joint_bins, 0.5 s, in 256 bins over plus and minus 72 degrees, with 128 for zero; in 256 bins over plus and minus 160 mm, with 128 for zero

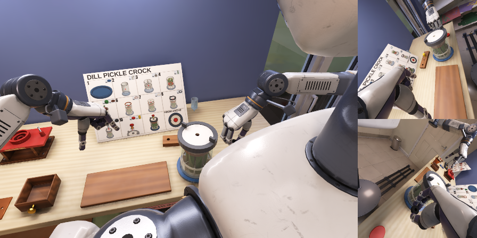R joints 74 66 -80 131 99 -57 -29, 366 -143 137, 1 0 -100, 4 100 0, 16, tips 16 30 124, 23 62 125, 6 60 125, -10 41 57, -21 41 52. L joints 71 70 -60 109 107 -71 -31, 486 265 217, 0 0 -100, -39 92 0, 69, tips 15 12 123, 15 -101 125, 7 -43 74, -10 -40 66, -22 -39 59. Torso joints 750. Base. Camera 2 203 621, 72 -29 -63, -39 -92 -2

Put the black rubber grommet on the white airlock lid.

147 99 130 120 120 122 171 2 128 129 128 128 127 127 128 128 128 128 129 127 128 129 127 128 128 128 128 128 128 128 185 128 128 128 128 128 128 128 128 128 128 128 128 128 128 128 128 128 128 128
